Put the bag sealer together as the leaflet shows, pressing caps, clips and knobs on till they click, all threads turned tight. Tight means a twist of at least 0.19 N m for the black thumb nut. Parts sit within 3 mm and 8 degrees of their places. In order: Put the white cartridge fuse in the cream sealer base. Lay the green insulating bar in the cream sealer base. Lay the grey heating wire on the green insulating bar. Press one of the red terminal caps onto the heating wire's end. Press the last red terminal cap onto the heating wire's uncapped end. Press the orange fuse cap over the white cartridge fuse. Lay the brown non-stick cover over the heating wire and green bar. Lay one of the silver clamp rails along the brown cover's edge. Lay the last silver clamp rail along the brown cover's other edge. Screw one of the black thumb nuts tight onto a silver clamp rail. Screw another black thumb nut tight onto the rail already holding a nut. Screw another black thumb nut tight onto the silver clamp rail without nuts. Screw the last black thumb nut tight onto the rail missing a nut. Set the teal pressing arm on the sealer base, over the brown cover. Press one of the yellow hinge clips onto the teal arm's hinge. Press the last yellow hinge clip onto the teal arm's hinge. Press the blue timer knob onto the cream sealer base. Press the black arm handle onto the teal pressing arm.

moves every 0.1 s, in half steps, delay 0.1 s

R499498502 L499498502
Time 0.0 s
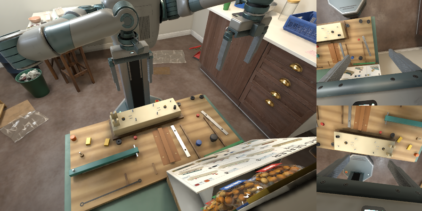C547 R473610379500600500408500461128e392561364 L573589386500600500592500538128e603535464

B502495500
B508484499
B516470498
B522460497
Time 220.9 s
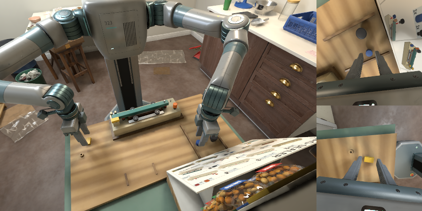C547 R416660343500600500484500599049e332588359 L546658342500600500509500400040e576567419

R502526501
R502532501
R500528503
R500516503
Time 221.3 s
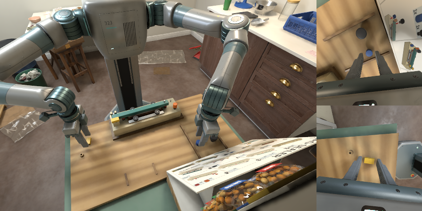C547 R416664343500600500484500599049e333590359 L546659342500600500509500400040e576567419

R500506503500500500460
R500500503500500500460
R500498503500500500460
hold
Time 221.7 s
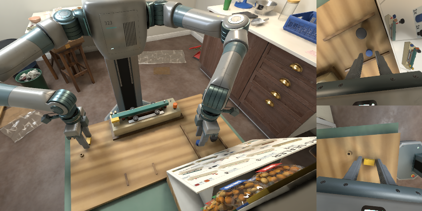C547 R416666343500600500484500599049e333591359 L546658342500600500509500400040e576567419

hold
R502498501499500502465
R502496501
R502484501
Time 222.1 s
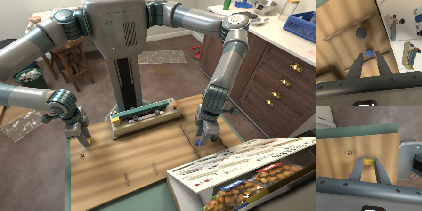C547 R416666343500600500484500599034e333591359 L546658342500600500509500400040e576567419

R500464503500502500500
R506432509500510500500
R514404518500522500500
R536392535500548500500e532460476
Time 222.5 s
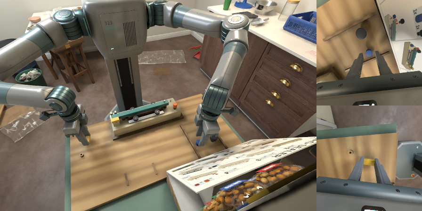C547 R416661343500600500486500599034e333589359 L546659342500600500509500400040e576567419

R558396553500572500500e551460465
R570418567500590500500e568466460
R574440569502596501500
R572460571502598501500
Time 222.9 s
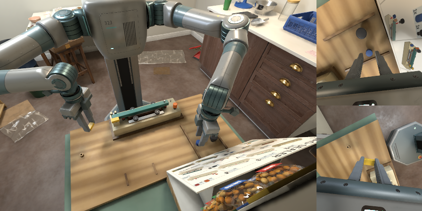C547 R425643351500600499524501597034e340582354 L546658342500600500509500400040e576567419

R574474569501600498500
R571484570501596498500
R564494562500586500500
R552502551500570500500
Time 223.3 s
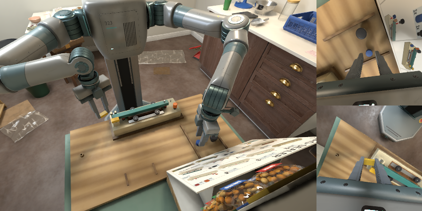C547 R438637363500600500575500566034e355580347 L546659342500600500509500400040e576567419

R533512533500544500500e542504488
R516516516501524498500
R503518507
R499514504
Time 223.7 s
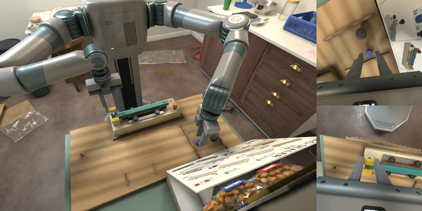C547 R445639370500600500592500538034e365580345 L546659342500600500509500400040e576567419

R499508502
hold
hold
hold
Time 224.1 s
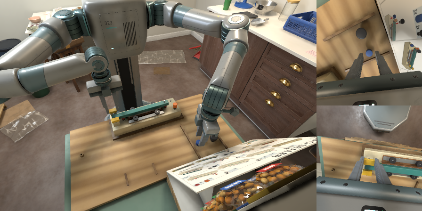C547 R445641370500600500593500537034e365582345 L546659342500600500509500400040e576567419

R500500503
R499502502
R500508503
R499510502
R499512502
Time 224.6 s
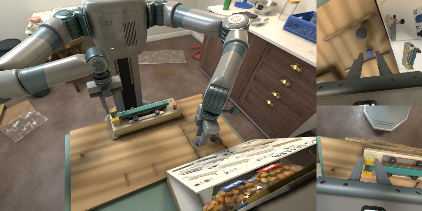C547 R445642370500600500593500537034e364582345 L546659342500600500509500400040e576567419

R499510502
hold
hold
hold
hold
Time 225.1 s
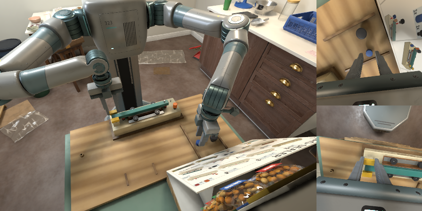C547 R445644370500600500593500537034e364583345 L546658342500600500509500400040e576567419

R500510503 L499508502
R500518503 L499518502
R500524503 L499528502
R499528502500500500500 L500530500
R499530502 L501528498
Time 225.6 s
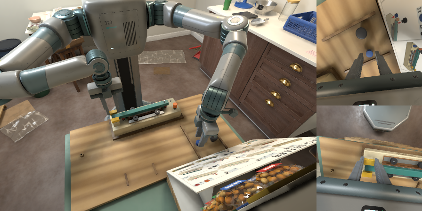C547 R445644370500600499593500537034e364584345 L546661343500600500509500400040e576568418

R499528502 L501522498
R500516503 L500514500
R500506503 L500504500500500500460
R500500503
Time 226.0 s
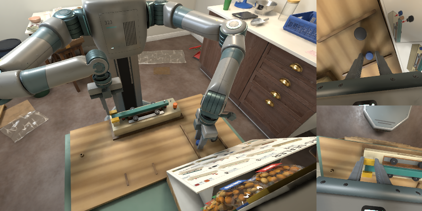C547 R445644370500600499593500537034e364584345 L546666342500600500509500400040e575571417

R500496503
R500494503
hold
hold
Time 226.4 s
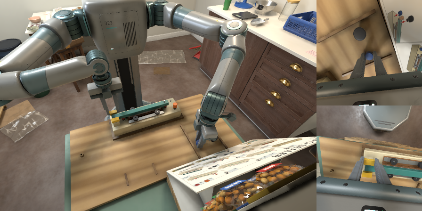C547 R445644370500600500593500537034e364584345 L546666342500600500509500400025e576571418

hold
R500494503500500500512
hold
hold
hold
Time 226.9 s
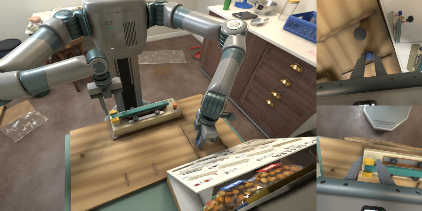C547 R445643370500600500593500537046e364583345 L546666342500600500509500400025e576571418

R499498502 L499498502
R499486502 L499484502
R496470499 L498462506
R479454488 L492428519e510458514
R455448473 L479404537e515440523
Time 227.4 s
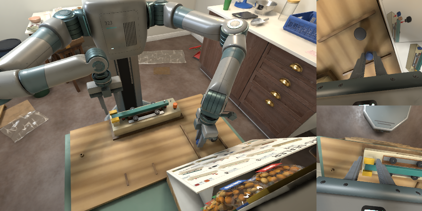C547 R445641370500600500593500537046e364582345 L546663342500600500509500400025e576570418

R425454454 L461398566e525434537
R403464439 L446410594e529438545
R395476433 L435430616e531448549
R402486438 L431446625e528456547
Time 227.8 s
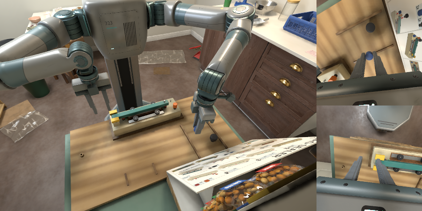C547 R434633362500600500593500537046e351577349 L540647352501600499509499400025e581558425

R424492451 L430460630e523468541
R450496467 L429470631e519474535
R474498484 L428478633e514476529
L428486630e508478520
